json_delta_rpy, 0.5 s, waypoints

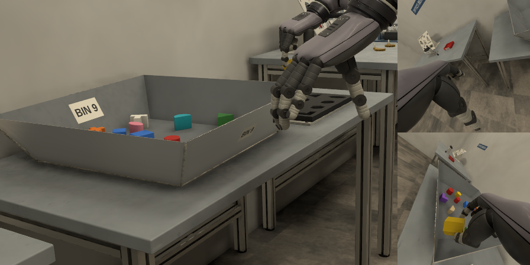R 346 -367 913, 24 -2 -97, 90 37 22, 20, tips 16 22 125, 22 68 126, 5 45 63, -12 44 55, -28 40 51. L 487 386 956, 0 0 -100, -100 0 0, 96, tips 15 12 123, 26 -105 124, 5 -106 125, -16 -106 122, -40 -102 103. Base. Camera 712 1146 1149, -7 -96 -26, -99 9 -6

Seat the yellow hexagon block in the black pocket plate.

{"right": {"position": {"x": -30.4, "y": -42.4, "z": 12.4}, "rotation": {"roll": -11.5, "pitch": -4.2, "yaw": -4.1}, "grip": 0.04, "thumb": {"thumb_x": 2.7, "thumb_y": 15.9, "thumb_z": -3.2}, "index": {"index_x": -1.0, "index_y": -14.7, "index_z": -4.1}, "middle": {"middle_x": 0.0, "middle_y": 0.0, "middle_z": -0.1}, "ring": {"ring_x": 0.2, "ring_y": 0.1, "ring_z": 0.0}, "little": {"little_x": 0.2, "little_y": 0.1, "little_z": -0.1}}, "left": {"position": {"x": -0.1, "y": -0.5, "z": -0.1}}}
